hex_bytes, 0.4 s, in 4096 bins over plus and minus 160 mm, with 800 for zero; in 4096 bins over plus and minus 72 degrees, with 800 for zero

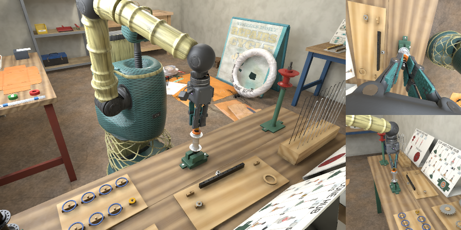R 91 427 655, 1 100 -1, -39 1 92, 13. Base. Camera 622, 0 52 85, 100 0 0

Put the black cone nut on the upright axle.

7FB8008027F780D8D6CA1800800800
